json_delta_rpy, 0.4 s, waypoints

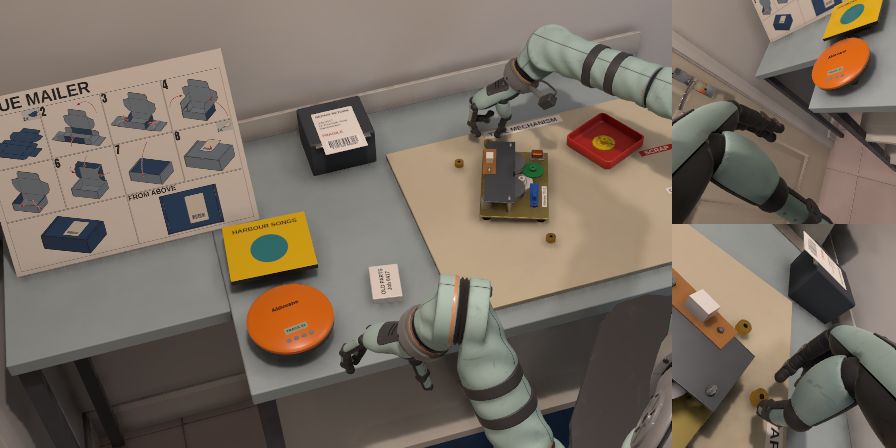R 461 -546 42, 0 0 -100, 96 26 0, 12, tips 13 22 104, 13 57 105, 5 36 62. L 391 102 194, 0 0 -100, -100 0 0, 81, tips 13 10 103, 18 -89 104, 3 -89 105. Base. Camera 83 775 1222, 33 -62 -71, -92 -39 -8

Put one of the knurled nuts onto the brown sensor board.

{"right": {"position": {"x": -1.1, "y": -0.2, "z": -17.0}, "grip": 0.14, "thumb": {"thumb_x": 0.2, "thumb_y": 0.2, "thumb_z": 0.0}, "index": {"index_x": 0.0, "index_y": -0.1, "index_z": 0.0}, "middle": {"middle_x": 0.0, "middle_y": 0.1, "middle_z": 0.2}}, "left": {"position": {"x": 0.2, "y": 0.0, "z": -0.1}, "rotation": {"roll": -0.1, "pitch": -0.1, "yaw": 0.0}}, "base": {"forward": 0.2, "left": 0.0, "turn_left": 0.0}}
